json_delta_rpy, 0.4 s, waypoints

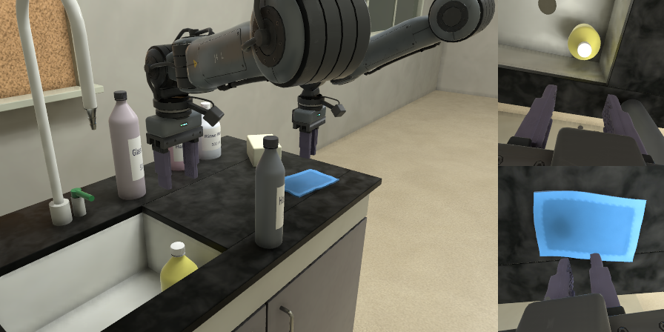R 282 -281 103, 0 1 -100, 9 -100 -1, 22. L 296 162 179, 0 0 -100, 0 -100 0, 55. Base. Camera -273 632 503, 59 -71 -39, -77 -64 0

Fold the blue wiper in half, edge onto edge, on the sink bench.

{"right": {"position": {"x": 25.1, "y": -6.9, "z": -20.0}, "rotation": {"roll": 2.9, "pitch": 1.5, "yaw": 27.6}}, "left": {"position": {"x": -0.2, "y": -0.2, "z": 0.2}, "rotation": {"roll": 0.0, "pitch": -0.1, "yaw": 0.0}}, "base": {"forward": 0.1, "left": -0.2, "turn_left": 0.0}}
